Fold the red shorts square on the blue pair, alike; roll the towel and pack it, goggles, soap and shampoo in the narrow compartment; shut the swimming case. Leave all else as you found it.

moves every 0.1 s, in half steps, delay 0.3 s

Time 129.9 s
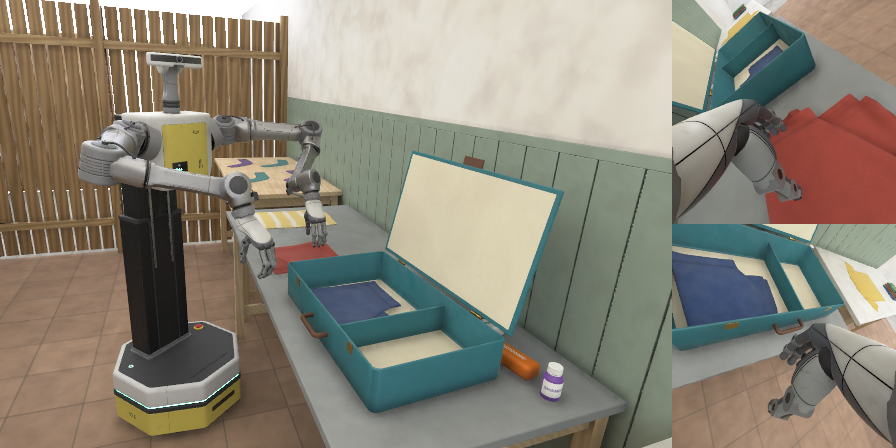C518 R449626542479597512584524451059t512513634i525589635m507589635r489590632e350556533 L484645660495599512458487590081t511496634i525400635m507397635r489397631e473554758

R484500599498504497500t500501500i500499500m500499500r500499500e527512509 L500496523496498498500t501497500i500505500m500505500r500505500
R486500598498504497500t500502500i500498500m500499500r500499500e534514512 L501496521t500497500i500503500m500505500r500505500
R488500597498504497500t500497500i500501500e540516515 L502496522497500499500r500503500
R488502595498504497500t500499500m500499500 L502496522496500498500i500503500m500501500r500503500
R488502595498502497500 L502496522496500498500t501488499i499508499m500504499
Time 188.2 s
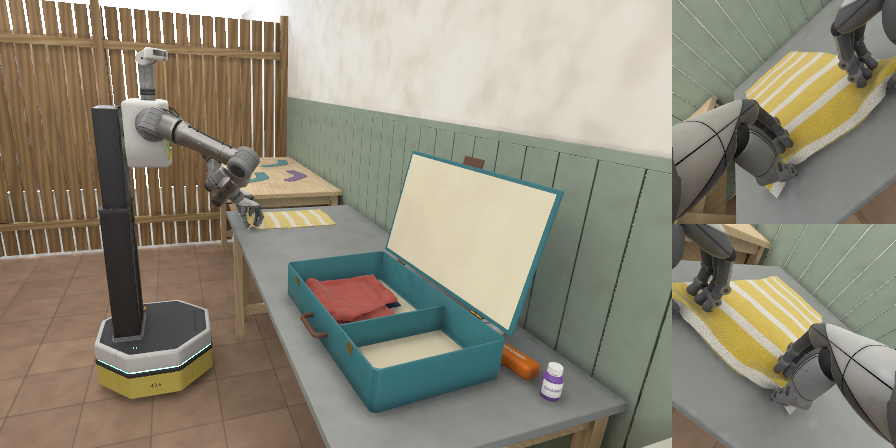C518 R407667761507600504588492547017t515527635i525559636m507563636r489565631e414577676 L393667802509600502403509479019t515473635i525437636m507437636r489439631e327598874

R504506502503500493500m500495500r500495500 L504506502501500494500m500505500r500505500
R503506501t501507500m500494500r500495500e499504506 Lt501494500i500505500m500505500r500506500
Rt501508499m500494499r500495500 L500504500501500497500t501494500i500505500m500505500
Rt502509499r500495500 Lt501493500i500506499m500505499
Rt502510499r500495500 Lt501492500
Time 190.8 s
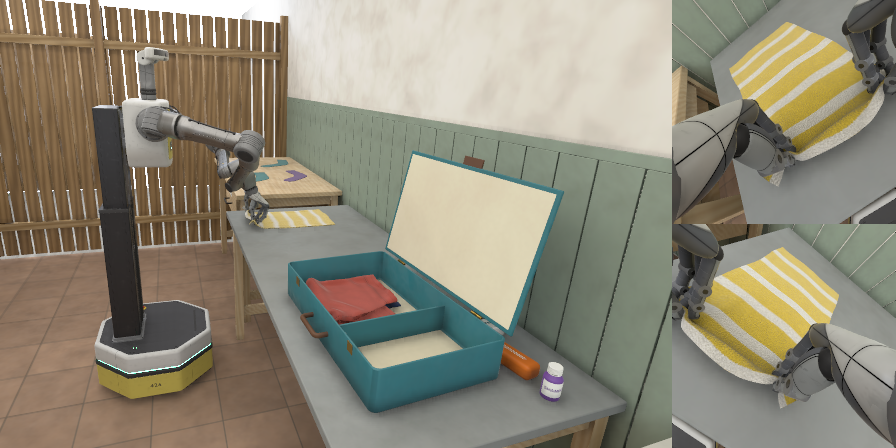C518 R411662762470595494587530539000t516537635i525551635m507554637r489551631e419559680 L396662803474595485408470474000t517460635i526447635m506447636r489449632e336584876

R514492503493508526500t507549473e507464533 L513492506490492525500t507454474
R515494502493510526500t507549473e506470539 L514494508490492525500t507454474
R515496502490510525500t507549473e504478540 L514496508490492525500t507454474
R515496502490508525500t507549473 L514496508490492525500t507454474
R515498505491506527500t507549473 L516498507490492525500t507454474
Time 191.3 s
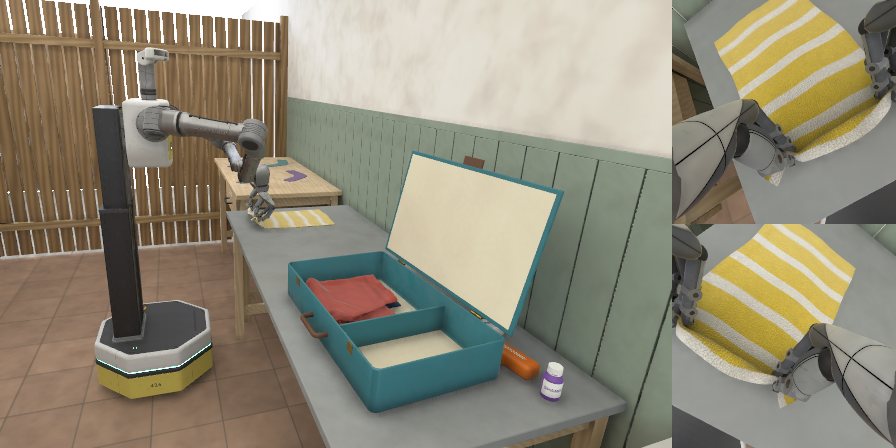C518 R414660763446584491579554529000t516537635i525551635m507554637r489551631e421549688 L399660805453584473420447472000t517461635i526447635m506447636r489449632e343579875

R515502505491506527500t507549473 L516502507488492526500t507454474
R514504503491506527500t507549473 L514502508488494526500t507454474
R517504504493506526500t507549473 L514502508490494525500t507454474e532498468
R517504504494506528500t507549473 L517504508490494525500t507454474
R517506504492506529500t507549473 L519506507488494526500t507454474
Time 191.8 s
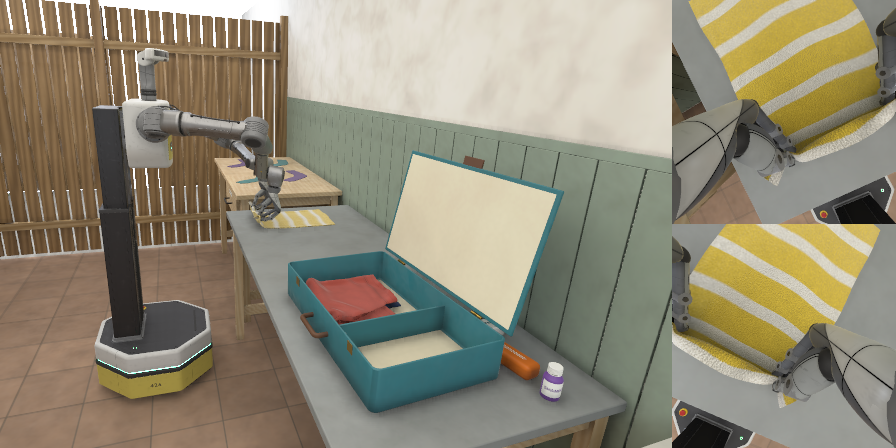C518 R418659764425565489563576518000t516537635i525551635m507554637r489551631e421551695 L403659806435564459440424474000t517461635i526447635m506447636r489449632e349577870

R517506504493506526500t507549473 L516508507490494525500t507454473
R515506505493506523500t507549473 L516506507490496522500t507454473
R512506504494504520500t507549473 L513504506492496517500t507454473
R508504502495502515500t507549473 L508504505494496513500t507454473
R504502502496502509500t507549473 L504502502496498509500t507454473
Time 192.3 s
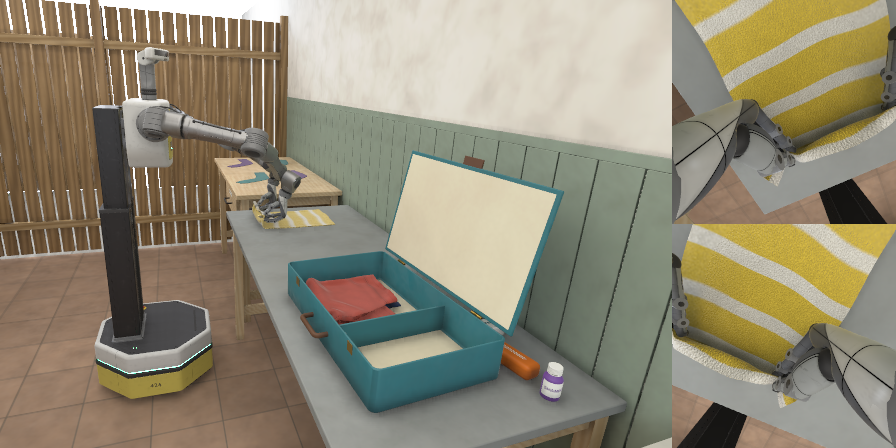C518 R423660766411545491544589511000t516537635i525551635m507554636r489551631e419563703 L407660808426545450460411480000t517461635i526447635m506447636r489449632e357580860

R500500500t507549473 L500500500t507454473
Rt507549473 Lt507454473
R498498497500500500500t507549473 L497498499500500500500t507454473
Rt507549473 Lt507454473
Rt507549473 Lt507454473
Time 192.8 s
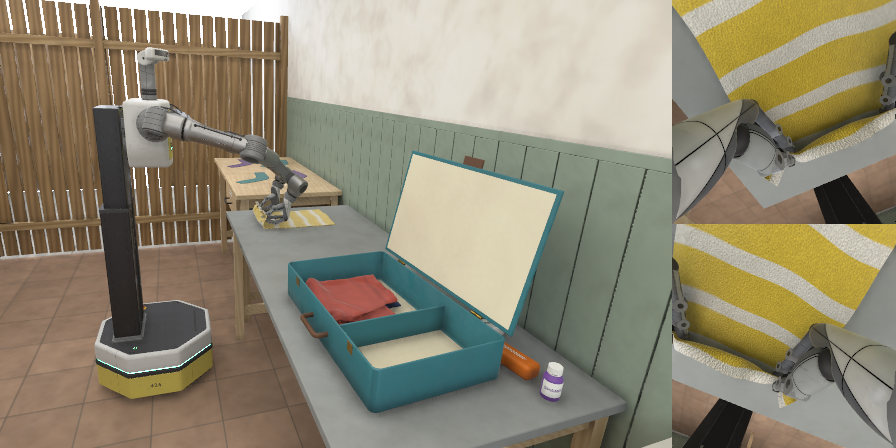C518 R424661766408538491537593508000t516537635i525551635m507554636r489551631e417568708 L409661809424538448466407483000t517461635i526447635m506447636r489449632e359582855

R500500500t507549473 Lt507454474
R503502501t507549473 L503502501t507454474
R506502501t507549473 L508504502t507454473
R509504504t507549473 L509504504t507454473
R509504504t507549473 L509504504t507454473
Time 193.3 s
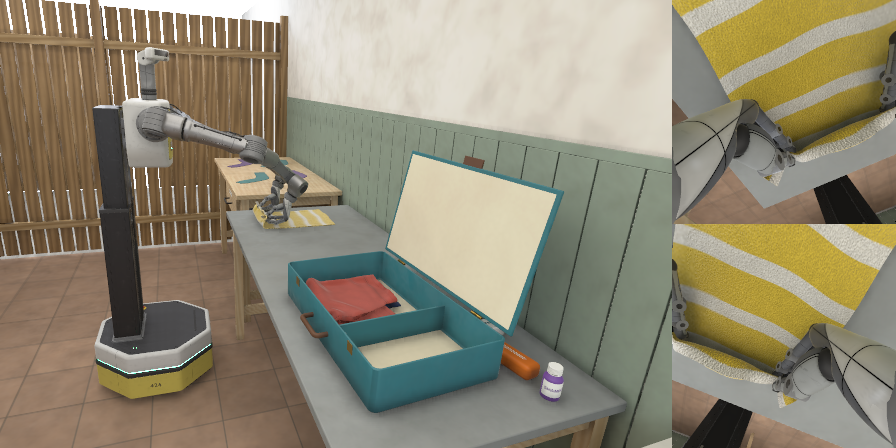C518 R425661766408537491537593508000t516537635i525551635m507554636r489551631e417569709 L409661809424537447467407483000t517461635i526447635m506447636r489449632e360582854

R508504505t507549473 L509504504t507454473
R508504502t507549473 L509504504t507454473
R508506502t507549473 L508504505t507454473
R508504502t507549473 L507504503t507454473
R503502501t507549473 L503502501t507454474
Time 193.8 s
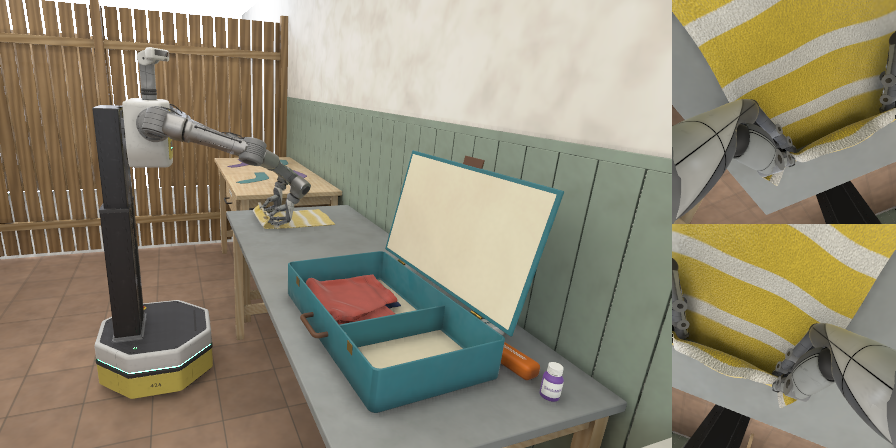C518 R428663768408537491537593508000t516537635i525551635m507554636r489551631e415572713 L413663810423537447467407483000t517461635i526447635m506447636r489449632e362583850

Rt507549473 Lt507454474
Rt507549473 Lt507453474
Rt507549473 Lt507453474
Rt507549473 Lt507453474
R499498498t506543478i494482490m499490493r500504501 Lt505460479i494520490m500510494r500495501
R499496498t500514494i500508501m500513500r500518503 L497496499t500488495i499494501m501487501r499478503
R497494499t495477500i502536503m500537501r500537502 L497494499t495525501i503463503m501463502r500459502
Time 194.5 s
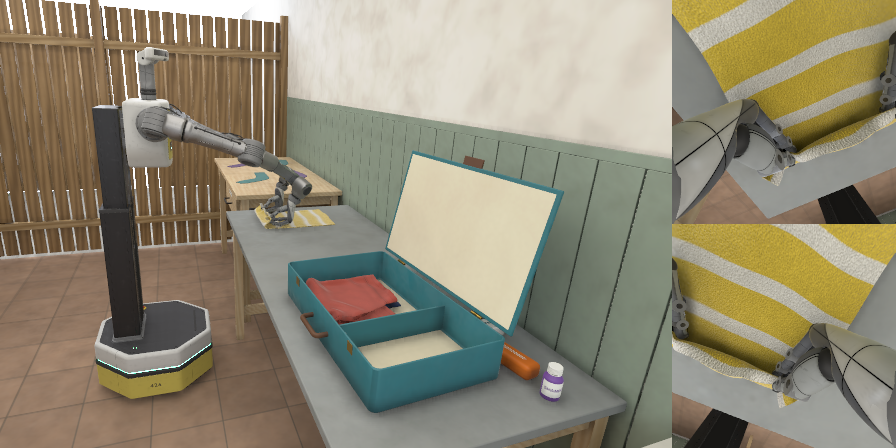C518 R429664768408538491537592508000t516537635i525551635m507553636r489551631e414573716 L414664811424538448466407482000t517461635i526447635m506447636r489449632e363583848

R496494498t494462499i500545501m500540501r500538500 L497494499t494539499i503456500m500459501r500460499
R501500497t493458499i499534499m499539499r500529498 L501500502t493544499i499463498m500461499r501468497
R508508497t497479498i498520497m498533497r500525497 L506510506t497521498i497480497m499467497r501473496
R515514498t499495499i498518497m498535495r500526496 L511516510t499506499i497483497m499465495r500473495
R519516500i498518497m498539494r500529494 L514516510498500504500t500499500i497483496m499461494r500472494
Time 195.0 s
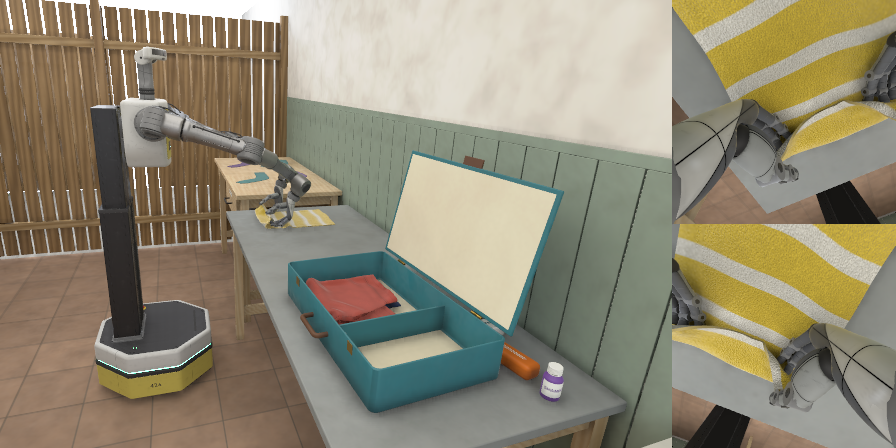C518 R428660769408539491539592508061t511506635i526588637m507577636r489583633e414571715 L413660810424539448465408482061t511494635i527411637m507422636r489415633e363581848

R508506502498500501500t501505500i498513497m498535495r500524495 L508506502498500501500t500499500i497483496m499460494r500472494
Rt501506500i498509498r500521495 Li498484497m500462495r500474495
R508518497500500504500m499528497r501516497 L504518507498500504500i498488498m500467496r500478495
Rm499527498 Lm501468496r500481496
Ri500503500m500528499r501514498 Li499491499m501467496
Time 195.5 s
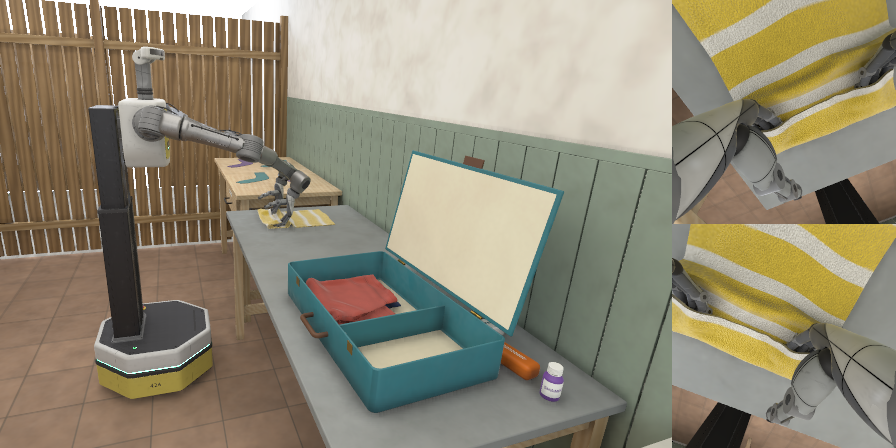C518 R429658770409541491541591507076t511504634i524600634m505593632r488599630e415569715 L414657809425541449464409480081t510500634i524398634m505406633r489398630e364580849

Ri500502500r501512498 Lm501467495
Ri500501500m500527498r501511499 Lm501467495r500483497
R501520494i499500500 L499524506m501467494r500484497
R496520493i499499500r500510499 L492524503i499493499m501466494
R489520490i499499501m500527498r500508499 L487526501r500486498
R482520490i500498501r499507499 L481526500i499495499m502467493
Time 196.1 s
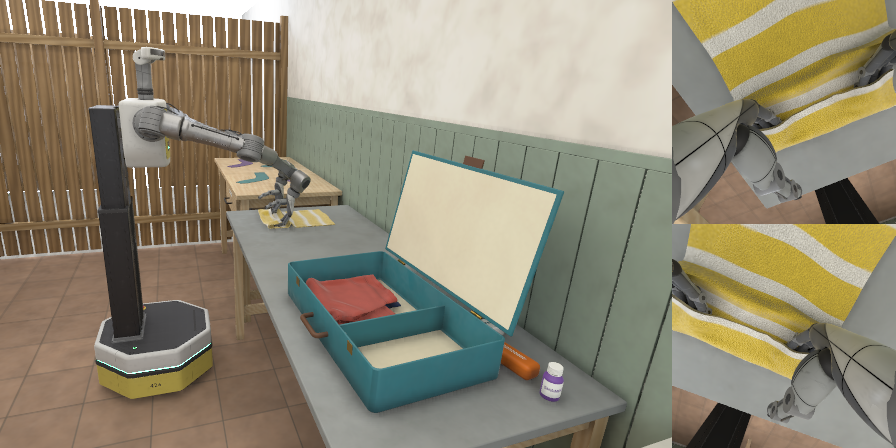C518 R429657769409541491541591507075t511506634i525600635m506595635r489601631e416568714 L414657809425541449464409480084t510500634i524396635m506402635r489395630e364580850

R479520489501500509500r499506500 L477526498r499488498
R474520488i501497500m499524497r498504500 L473528495i499496499m501468493
R469520489m498523497r498503500 L470528493i499497499r498490499
R469520489m497522497r498502500 L466528491i499498499r497491499
R474520488m497521497r498501500 Li499500500m499472494r497493499
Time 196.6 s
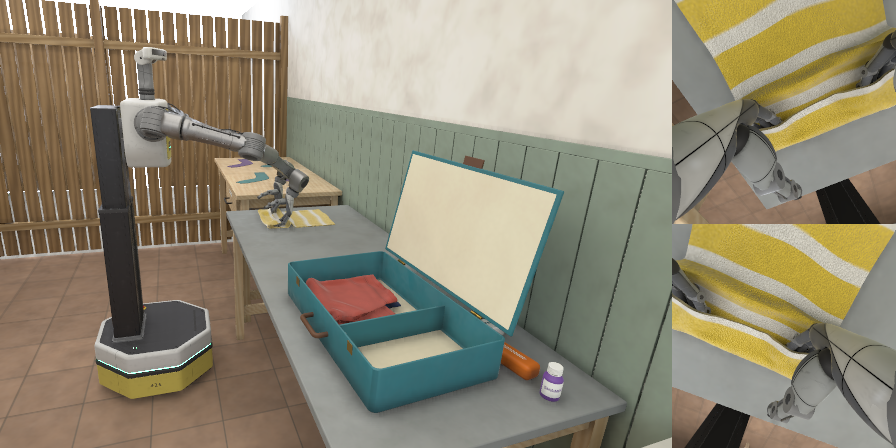C518 R427657768411544491543590508075t511506634i524597635m508598636r490602631e417565709 L413656809426544450461410478087t510500634i525395635m507398635r490394630e361579854

Rr499500500 L472530494i499501500m499474494r497494499
Rm496520498r499499500 Li499502500m498475495r497496500
Rm496519498r499499501 Li499502500m497476495r497497500
Rr499498501 Li500502501m497476496r497497500
R485516491m496518498 L476528496i501502501m496477496r497498500
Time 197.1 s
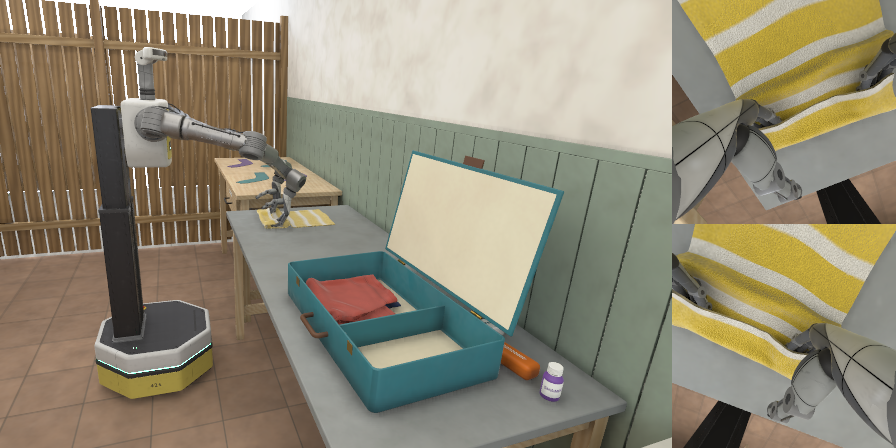C518 R425657768411544491543590509074t511506634i525596635m508598636r488600631e418564706 L412656808427546450459412478088t510500634i524395635m508395635r489393631e359578857

R488508489499500513500r500498500 L477520500i501502501m496478496r497499500
R491502489m495517498 L478514502489500516500r498499500
R495502492497500511500r501499499 L482512504i500501500m495479497r499500500
R499502494m495514499 L486512504494498513500m495481497r499501500
R505502497499502506500m496512499r501499500 L493512504m494483497r500502500
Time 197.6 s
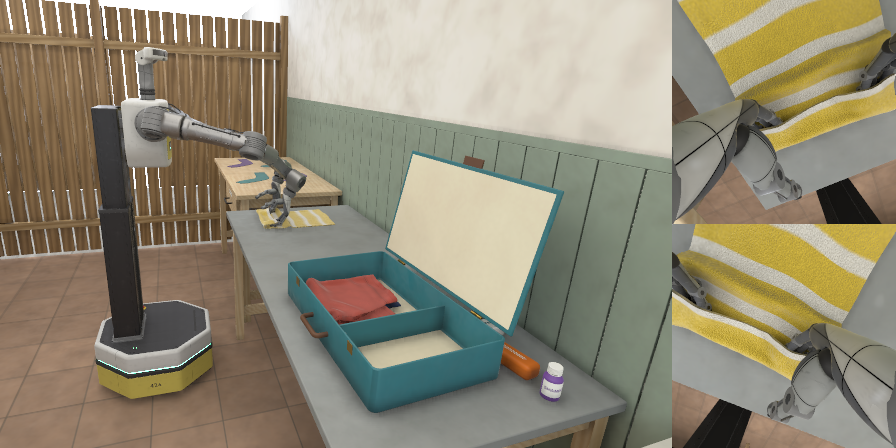C518 R425657767410543491542590510075t511506634i525596635m507599636r488597632e418564705 L411656809426545450460411479087t510500634i525398636m508395635r487394631e359579858

R514502500498502501500m496510499 L503512508498496508500m493485497r501504500
R524502504499502498500m497508499e493504530 L514510510499498503500m493486497r502503500
R526502507501500494500m498507499e494504525 L520508513502500499500m493486497r502502500
R526502507502498492500m498505499e495504518 L521508515503500498500m495486497r501501500
R519502504501498490500m499503499 L517506513506500494500m496487497
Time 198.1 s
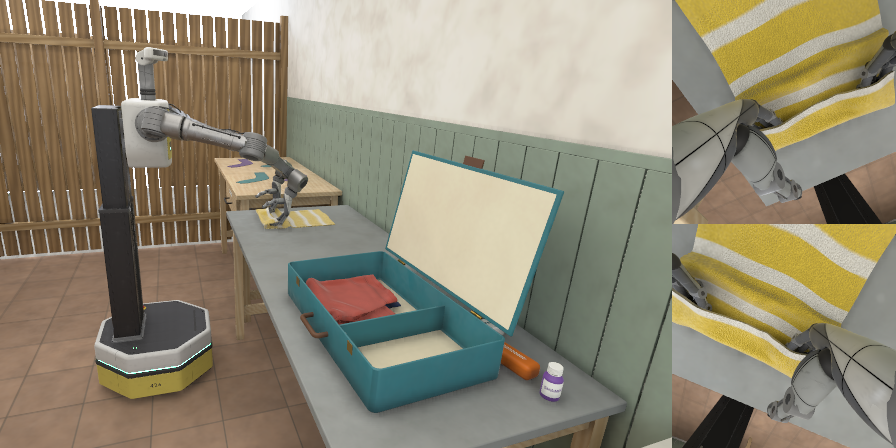C518 R426656767409541491540591510077t511506634i525596635m505602636r489596632e417565708 L412656809425542449461410481086t510500634i525399636m507395636r487397631e360579856

R513500501500498488500m499502499 L510504508506502491500m497487497
R504500500502498485500m500501500 L503504505505502490500m498488497
R499498498504496483500m500499500 L498502501508502486500m500489498
R496498498504496481500m500498500 L496502500510504482500m500490498
R493498500507496477500m501496500 L492504498511506479500m501493499e486490523
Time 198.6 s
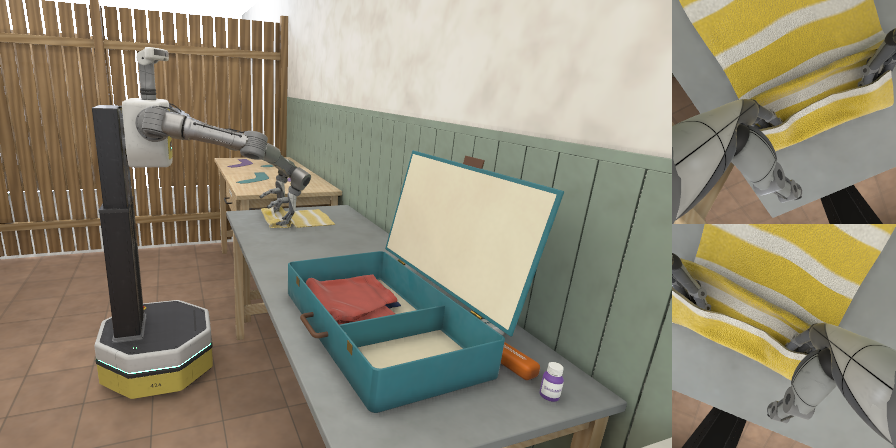C518 R432656769413549490548587513076t511506634i525596635m505602635r489596632e418562708 L417656812428549452455413479087t510500634i525399636m503395635r489398631e361577856

R492500498507496474500m501495500 L491504496510506478500m502495500
R489500497506494472500m501496500 L491502496510504475500m502497500
R488502496507494474500m501497500 L488504496510504475500m502499500
R488502496509496473500e504470483 L487504494510506475500m502501500
R488504496509496473500 L487504494510506475500m501503500
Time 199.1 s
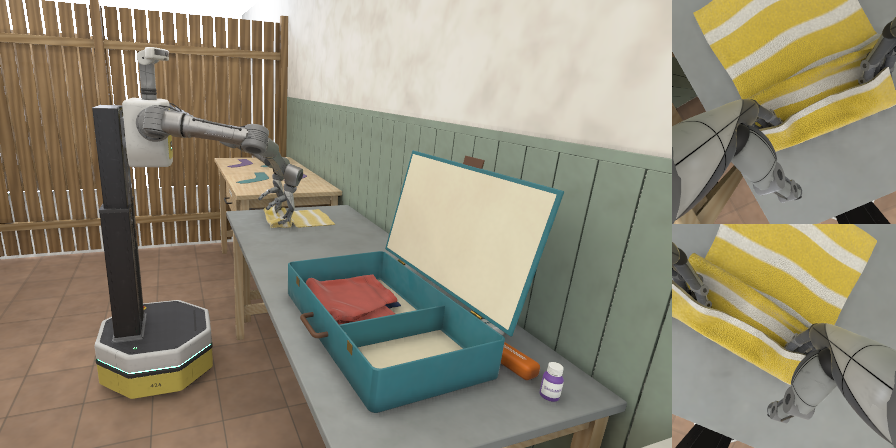C518 R432657769426567490564574519074t511506634i525596635m506598635r489596632e420554700 L417657812437566460438426474088t510500634i525399636m505391635r489398631e355575864

R488502496508496476500 L487504494510504475500m501504501
R485504495508496476500 L485504495508504476500m500506501
R487506494510496475500 L486504492507504474500m500505500
R485506495510494475500 L486506492507504474500
R486508492510494475500 L487506494510504475500
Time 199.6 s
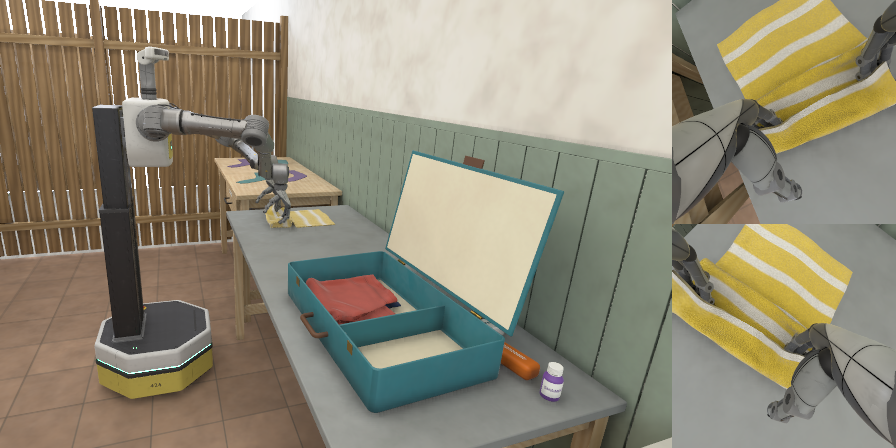C518 R430658769445583492579555528073t511506634i525596635m507596635r489596632e421547694 L415659811453584471421446470087t510500634i525399636m507394635r489398631e348575871

R485508495512496474500 L485508495509504473500
R487508494512496474500 L485510495509506473500e473524510
R485508495511496472500 L485510495509506473500e474526507
R487510494511496472500 L487510494508504471500e470534505
R488510496511496476500 L487508494507504477500
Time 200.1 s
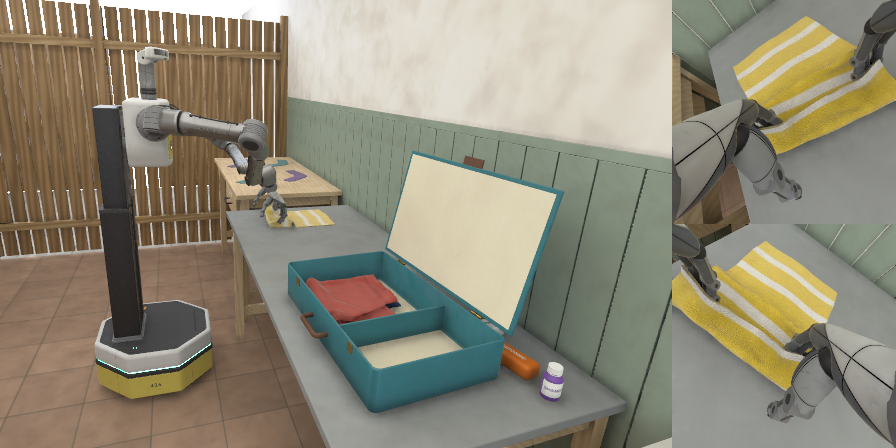C518 R427660768468595499588531536073t511506634i525596635m507596635r489596632e420555684 L412661810475595480409470470085t510500634i525399636m507398635r489398631e340581875

L491504496504502488500
hold
hold
L500500500
hold
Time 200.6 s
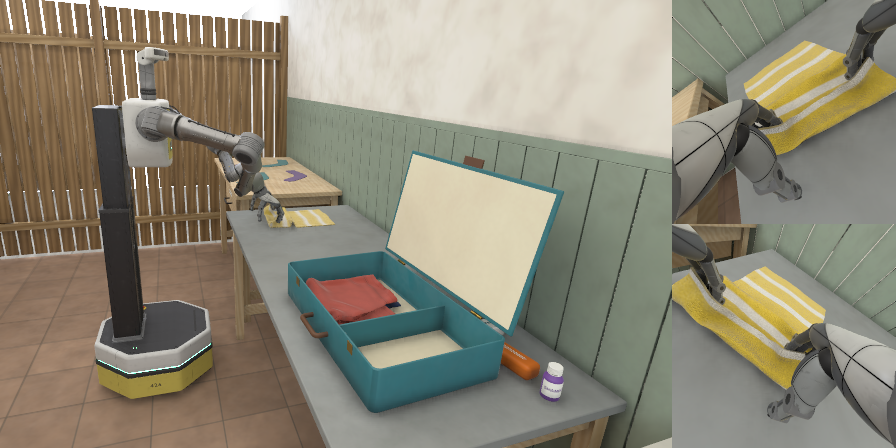C518 R426662767486599506591511540073t511506634i525596635m507596635r489596632e418563678 L410663810493599487405489472085t510500634i525399636m507398635r489398631e335587876

hold
hold
R499504498e501498506 L497504499
R499510498 L497510499
R497512499 L497512499
R494512499 L494512499
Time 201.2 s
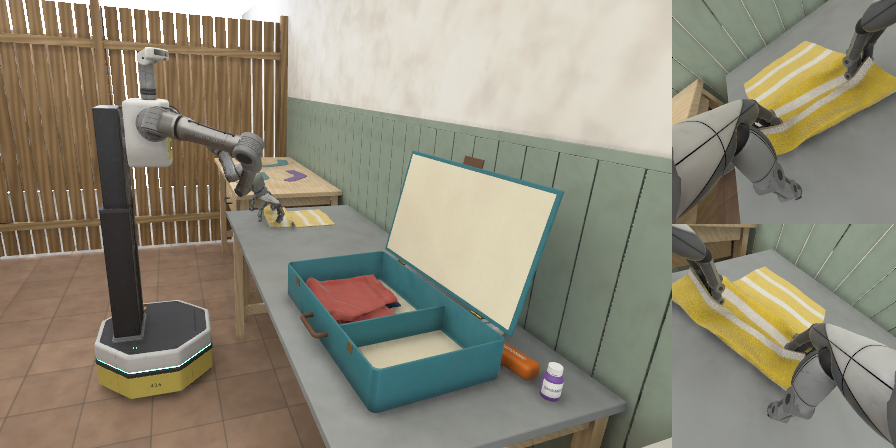C518 R426663767485599505591511540073t511506634i525596635m507596635r489596632e418563678 L411663810492599487405489472085t510500634i525399636m507398635r489398631e335587876

R488510496 L487510494
R482506495 L479506489
R480502491 L474506488
R480502491 L472504489498500501500m499502501
R480502491 L472504489
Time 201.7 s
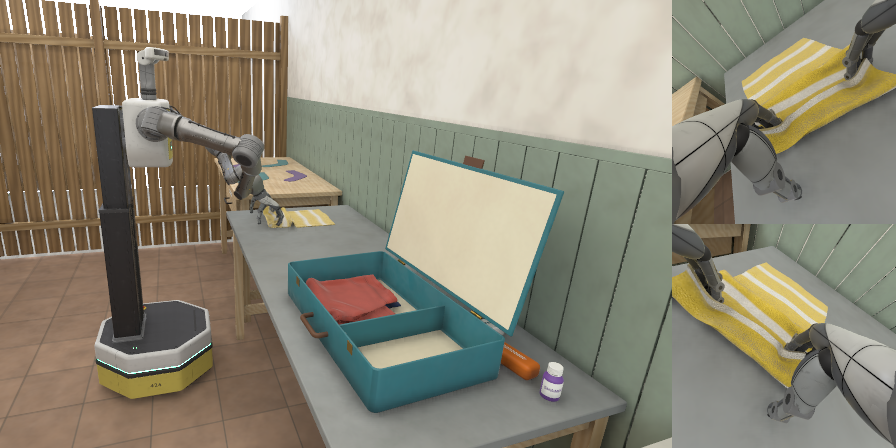C518 R424666766486599506591511540073t511506634i525596635m507596635r489596632e417566678 L408666808493599487405490472085t510500634i525399635m507397635r489398631e334589875

R480502491500500500500 L472504489m499503501
R479502489 L471504488m500504501
R479500489e499500498 L471504488e496504500
R480500491e500498500 L471504488m500504501e497502499
R482502490 L472504489e496504500
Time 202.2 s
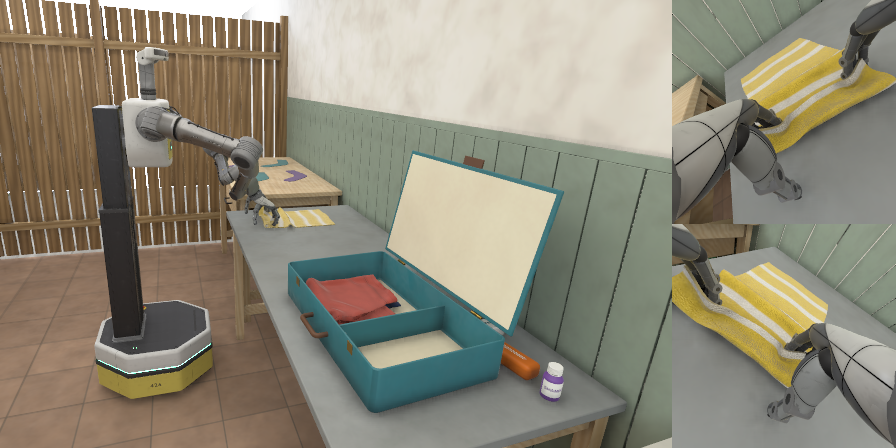C518 R419666764486599506591510540073t511506634i525596635m507596635r489596632e416568676 L402666806494599487405490472085t510500634i525399635m506397635r489398631e330592876

R482502490m499499501 L475504490
R483500492 L478504490
R487500494 L481504493
R492502495 L486504492
R495502496 Lm500503501
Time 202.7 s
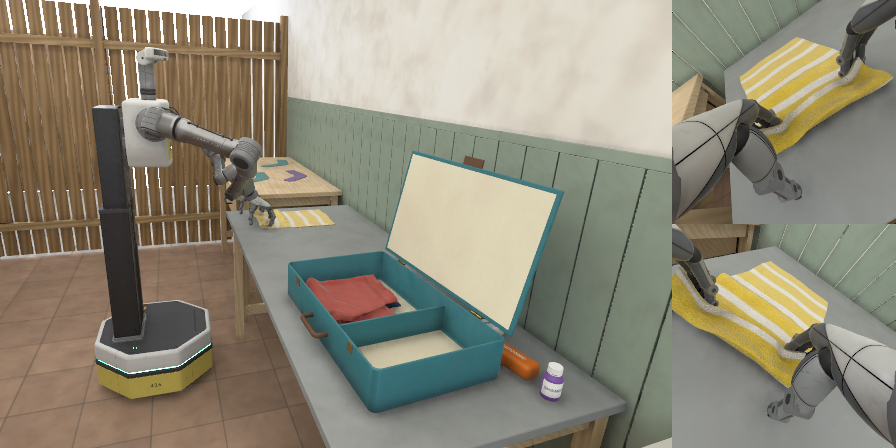C518 R415666762486599506591510540073t511506634i525596635m506596636r489596632e416568674 L396666803494599487405490472085t510500634i525399635m506398635r489398631e328593876

R496502498m500498500 L493506497
hold
Lm500504501
L494504499
R497496499 L497500499
R499492498m501499500 L497496499
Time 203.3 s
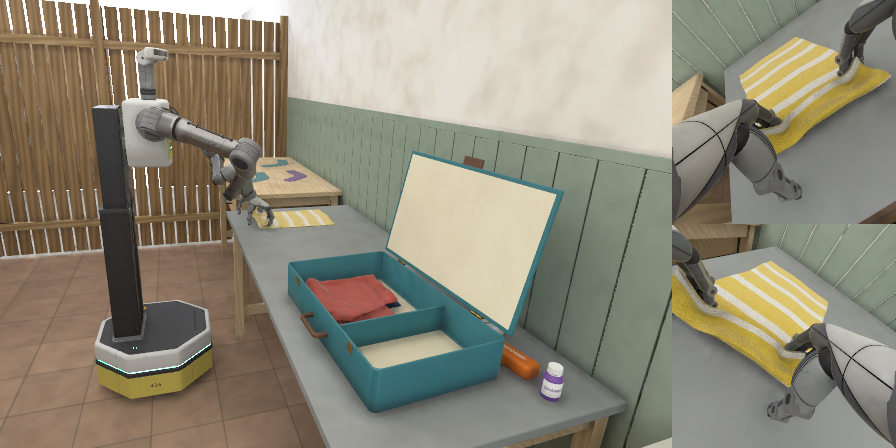C518 R414666762486599506591510540073t511506634i525596635m506596635r489596632e416569674 L395666802494599487405490472085t510500634i525399635m506399636r489398631e328594876

R500488500 L500492500m500502500
R501486502 L503488501
Rm500501500 L503490501500500500500m500499499
Lm500497499
hold
hold
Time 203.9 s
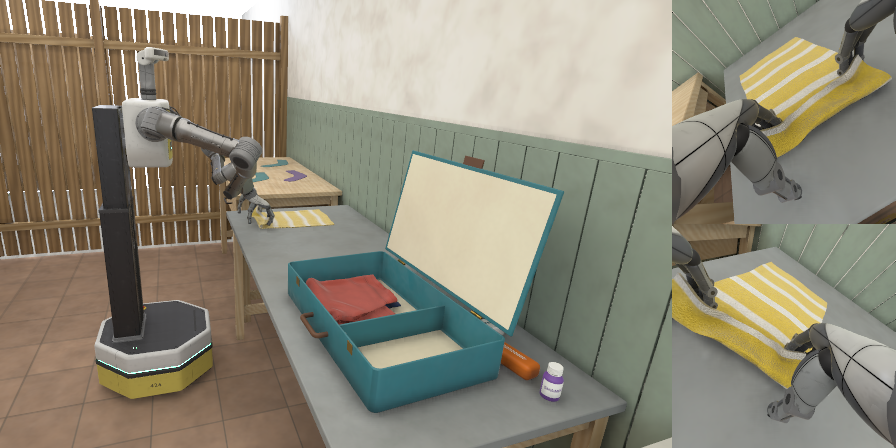C518 R414664762486599506591511540073t511506634i525596635m507595635r489596632e416567674 L395664803493599487405489472083t510500634i525399635m506402636r489398631e328593876

R503498501499500498500r500501500 L506498501502500499500t500501500i500499500m500498500r500499500
R508496505500500496500t499496500i500504500m500504500r500504500 L514496503503500498500t499504500i500496500m500495500r500496500
R510496508499502494500t499493500i500507500m500508500r500508500 L520496506503500498500
R510498508t499491500i500509500m500509500r500509500 L524496508503498498500e516492495
R511498507498500497500 L524496508503498498500e518490496
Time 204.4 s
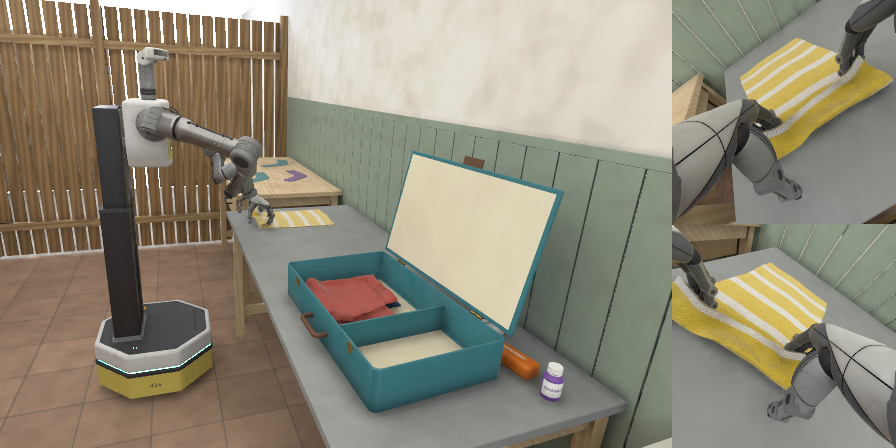C518 R415663762487599505591510540073t511506634i525596635m507596635r489596632e416567674 L396664803493599487405490472086t510500634i525398635m507398635r489397631e329592876

R511498507498500497500e504494514 L522498510503500498500
R509498506e503496512 L519498507
R506498506501500497500e502498511 L512498504502500499500
L506498501
R500498500
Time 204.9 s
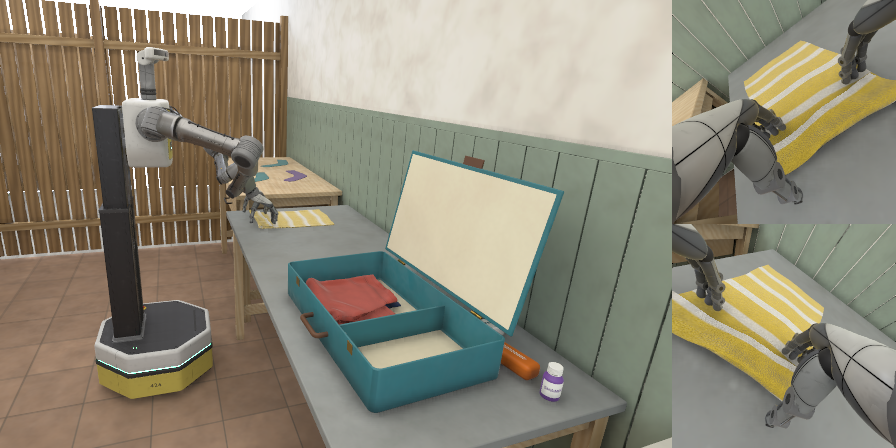C518 R419663764490599504592508539093t510497634i525606635m507605635r489606632e417566678 L403663805495599490405492471093t510504634i525394635m507394635r489394631e333590875

hold
hold
R497498499t500503500i500498500m500499500r500499500 L494498499t500498500i500502500m500502500r500502500
R496496500499500498500t501506500i500495500m500495500r500496500 L493498500t501495500i500505500m500506500r500506500
R496496500499498498500t501509500i500492500m500492500r500492500 L492496498502502499500t501492500i500508500m500509500r500509500
R494496501499496498500t502510500i500490500m500490500r500490500 L489496497t502490500i500510500m500510500r500510500
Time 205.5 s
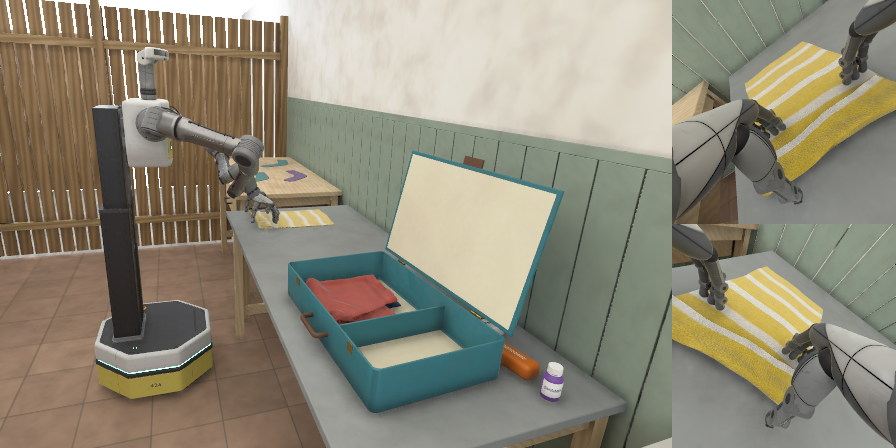C518 R420663765491600504592507539093t510497634i525605635m507605635r489606632e417566678 L405663806495599491405493471093t510504634i525395635m507394635r489394631e333590875

R494496501t502510500i500489500m500489500r500490500 L487496499502504499500t502490500i500510500m500511500r500510500
R494496501499498498500t501505500i500495500m500495500r500496500 L489496497503504498500t502489500i500510500m500511500r500511500
R496498500500496496500t501504500i500496500m500495500r500496500 L492498498t500499500i500501500m500500501r500505500
Rt500508500i500495500r500496500 L496500498502502499500t501488500i500506500m500503500r500505500
R497500499501498497500t500501500i500499500m500499500r500499500 L497500499502502496500t500501500i500501500r500501500
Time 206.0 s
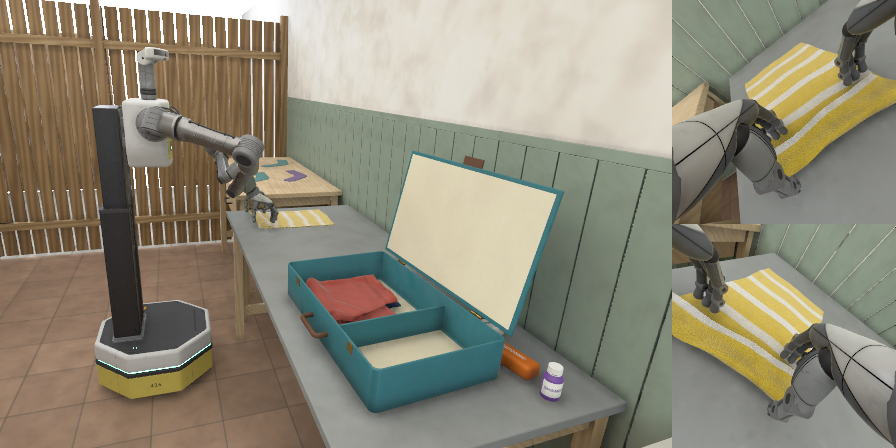C518 R419662765492600503591506541064t512511634i525591635m507591636r489593632e417566679 L402662806496600493404494473062t512489634i525410635m506410635r489410631e332590876

R498502501500498496500t500505500i500497500m500498500r500498500 L499502498502502496500t500497500i500505500m500505500r500503500
R500504500500498496500t500498500i500501500m500499500 L499504498502502496500t500493499i500505499
R500504500502500496500t500498500 L499504498502502496500t502476496i499513498m500506499r500501500
R499506498502500496500 L499506498502502496500t500499500i500501500m500501500
R499508498500498496500 L499506498502502496500t499508501i500496501
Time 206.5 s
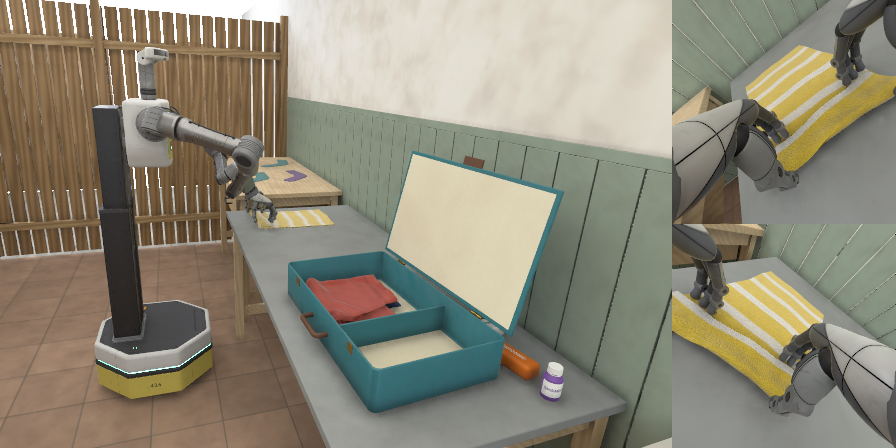C518 R419663766496600502590503543056t513516634i525587635m507588636r489590632e417567679 L402663805499600495403497475052t513483634i525416635m506414636r489415631e332591875

R497508499 L498506501
R497508499501500497500 L498508501501500497500
R497508499 L497510499
R497508499502500499500 L499508498
R497506499 L499506498
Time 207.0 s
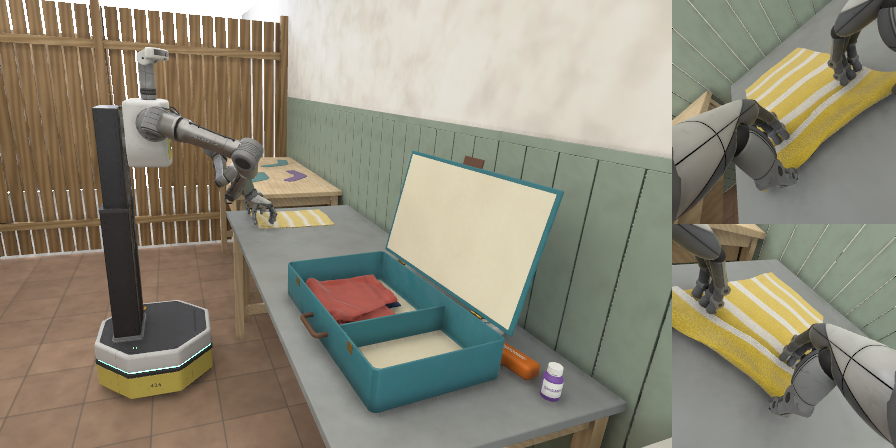C518 R419666766499600503590499544059t512513634i525589635m507588636r489589632e416570679 L402665806501600496403500476050t513482634i525416636m506416636r489415631e331593875

R499504498 L497506499
R499504498m500501500
R500504500500500500500 L497504499500500500500i501500500
Rm499501500
R497502499
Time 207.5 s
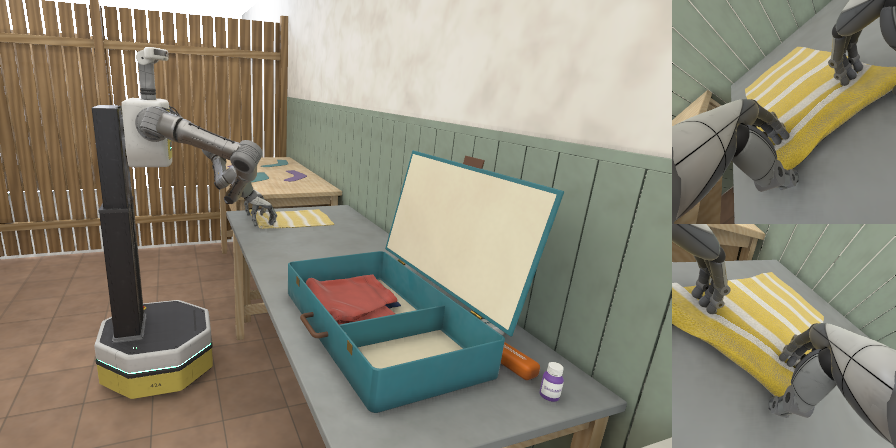C518 R419667766500600504590498544059t512513634i525589635m507588635r489589632e416572679 L402667806502600496403501476051t513483634i524416635m506416635r489415631e330594874

Rt500502500i500498500m500499500r500498500 Lt500498500i500502500m500502500r500502500
R496502498t501505500i500495500m500496500r500495500 L496504498t501495500i500505500m500505500r500505500
R493502497m500496501 L493504497
R491502496500500500500t501505500i500495500m500496501r500495500 L491504496t501495500i500505500m500505500r500505500
R491502496i500495500m500496501r500495500 L489504497500500500500t501496500i500505500m500504500r500505500
R492502495t501503500i500495500m500495500r500495500 L489504497t501496500i500505500m500504500r500505500
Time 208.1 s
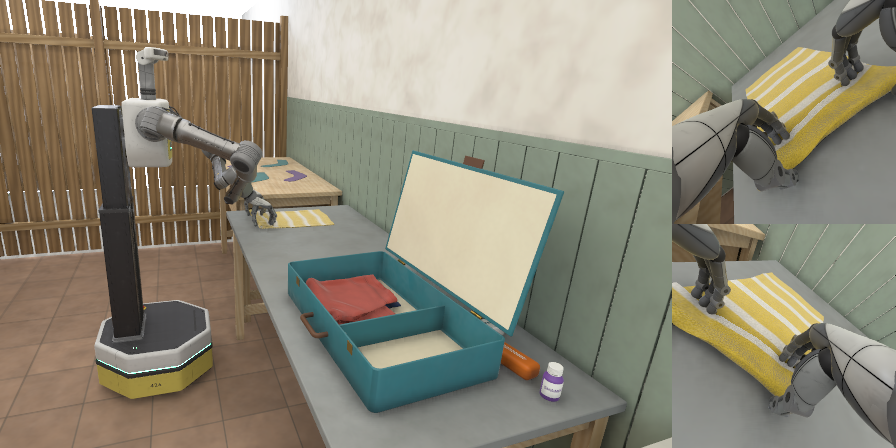C518 R419667766500600504590498544054t513516634i525586635m506586635r489586632e416572679 L402667806503600497403502476046t514480634i525418635m507418635r489418631e330595874

R492502495t500503500i500495500m500495500r500494500 L491504496t501496500i500506500m500504501r500505500
R492502495t500503500i500495500m500495500r500494500e501498502 L492504498t501496500i500506500m500504501r500505500
R492502495t500503500i500495500m500495500r500494500e501498502 L491504496t501496500i500506499m500504500r500505500
R492502495t500503500i500494500m500495500r500494500e500500500 L489504497t501496500i500506500m500505500r500505500
R492502495t500503501i500494500m500496501r500494500e499502503 Lt501496500i500506500m500505500r500505500
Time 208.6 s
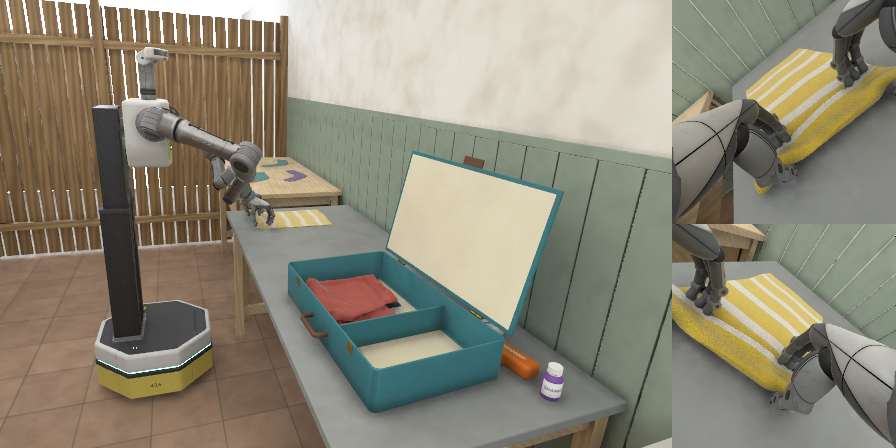C518 R417667765501600504590497544043t514521634i525579636m506581635r489578632e416572678 L401667805504600497403503476034t515474634i525424636m507424635r489425631e329596874

R492502495500500500500t501503501i500494500m500496501r499494499e499502503 L492504498t501496500i500505500r500505500
R492502495t501504500i500494499m500496500r499494499 L490504499t501496500i500507499m500504500r500505500
R492502495t501506500i500493500m500495500r500494500 L490504499500500500500t501496500i500507499m500504500r500505500
R492502495t501506500m500495500r500495500 L492504498t501496500m500504501r500506500e503498501
R492502495t501505500i500494500m500496500r500495500 L492504498t501496500i499505500m500504501r500506500
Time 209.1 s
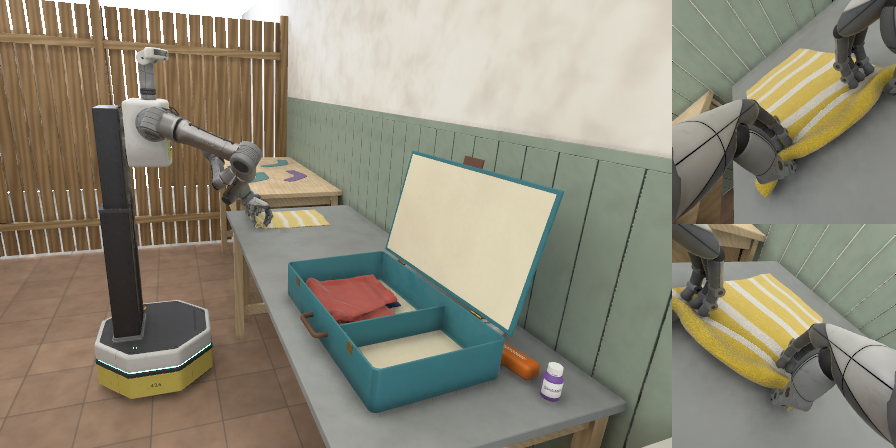C518 R416667765501600505590497544031t514525635i525572636m506574635r489569631e415572678 L399667805504600497403503476021t515468634i525431636m507430635r489433632e328596874

Rt501505500i500493499m500495500r500494500 L492504498t501496500i499505500m500504500r500506499
R492502495500500500500t501506499i499493499r500495500 L492504498t501495500i499506500m500505500r500506499
R492502495t501506500i499493500m500496501r500494500 L492506498t501495500i500507499m500506500r500506500
R492504495t501506499i499494499m500495500r500494500 L493506500t501494500i500508499r500505500
R494504494t501507500i500492499m500495500r500494500 Lt500498499i500508499m499501499r500506500
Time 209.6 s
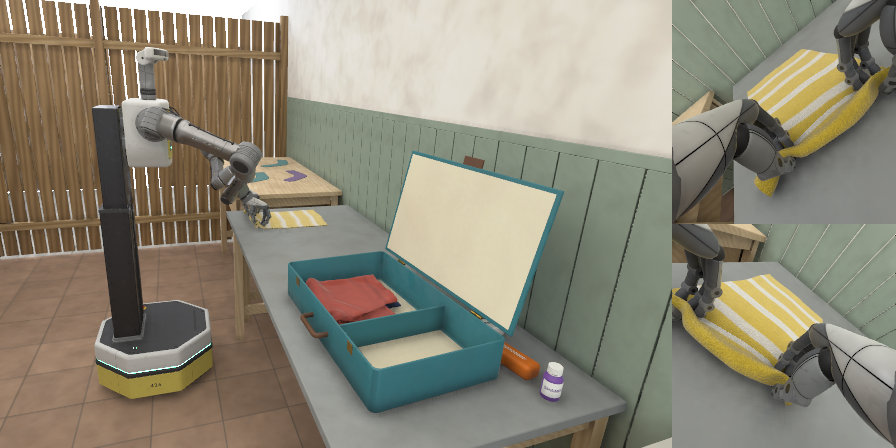C518 R415667764501600505590497544017t515532635i526564636m507567635r489561632e415573678 L398666804505600497403504476012t516464635i525437636m507435636r489441631e328596875

R494504494t501503499i500492499m500494499r500494499 Lt501496499i499506499m499503499r500503499
Ri499497499m500494500 Lt503478493i497512495m499508497
Rm500494500 L497506502500500500500t505461483i495519490m499513494
Rt501505499m500494499 Lt507452473i494526485m499516492
Rt502514497i498490497m500497498 Lt507454473i493525486
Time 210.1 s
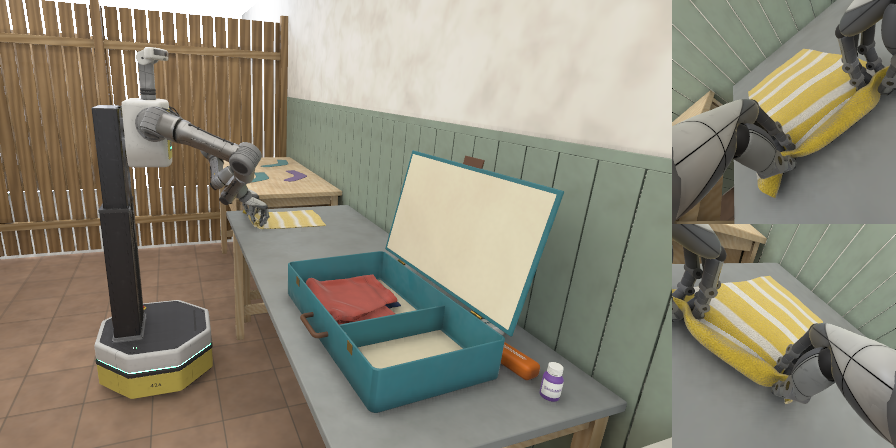C518 R414667764502600505590496544012t515532635i526559637m507562636r488554632e415573677 L398666804505600497403504476009t516465635i526442637m507437636r489446632e328596875

Rt504531489i496481493m499493496 Lt507454474i491524487
R498506497500502500500t506545478i494473487m499488493 Lt506455475
Rt507547475i494471486m499486493 Lt506456474i493527486
Rt506546475 Lt506455474r500502500
Rt506546475 Lt506455474
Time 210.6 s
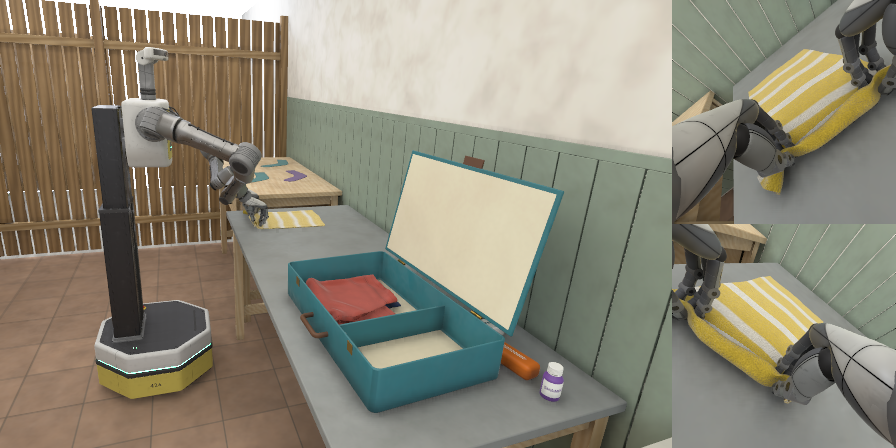C518 R413667764502600505590496544006t516536635i524557636m507560635r488552631e415574677 L398666804505600497403504476003t517459634i526442636m506438636r489446632e328596875

Rt507547475i492472486m498485493 Lt506455474
Rt507547475i492472485 Lt506455474m500516492r500502499
R498504497t507548474m499484492 Lt506455474
R494502494501500497500t507549474 L497502499501498497500t506455474
R491500496501500494500t507548474 L498500497503498493500t506455474m498516493
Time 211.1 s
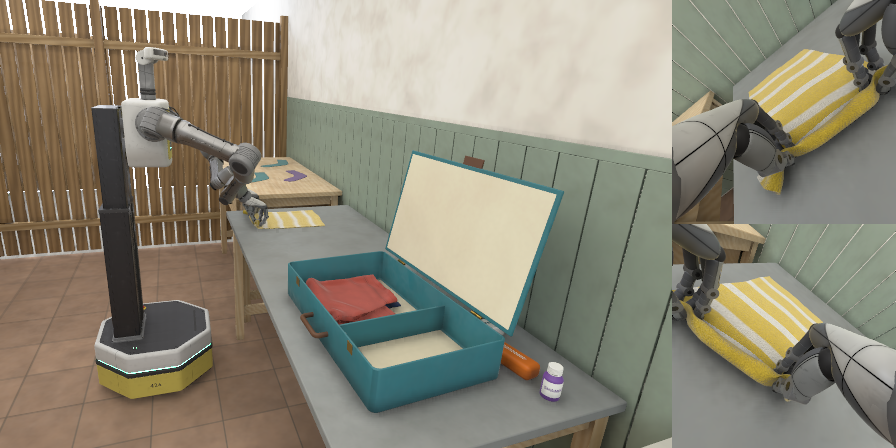C518 R413667764502600506590496543005t516536635i525554636m505559635r488553632e415574677 L398666804505600497403504476003t517459634i526442636m506438636r489446632e328596875

R492500495501500494500t507548474 L499502498502500496500t506455474
R495502496t507548474 L497502499t506455474r500502499
Rt507548474 Lt506455474
Rt507548474 Lt507455474
R496502498t507547475m502486493 Lt506456476
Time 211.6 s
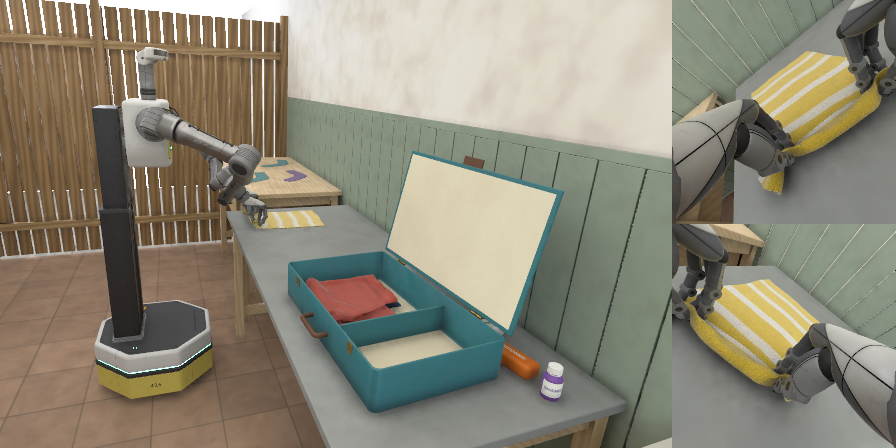C518 R412666764505600507590492543004t516536635i526555636m503558635r488553632e414575677 L398666804508600498403507476003t517460634i526442636m508439636r489446632e327597874

R491502496t504535484i495483491m503491495r500504500 L491502496501500497500t504468485i495517492m498509495r500497500
R487504494501500497500t501512495i499503499m503503498r500509501 L485504495t500492496i498500497m498498498r500488500
R486504492t499497500i499511499m503511500r500512500 L485504495t499508500i500490500m499492500
R487502494t499494500i499514499m501510500r500514500 L489504497t498510500i502490499m500492500r500486499
R490502495t499492501i498511499m501508501 L489502497500500500500t498511501i501491500m500493501r500490499
R488502496i499508499m501506501e501498502 L488500496t499506500m500495500r500492499
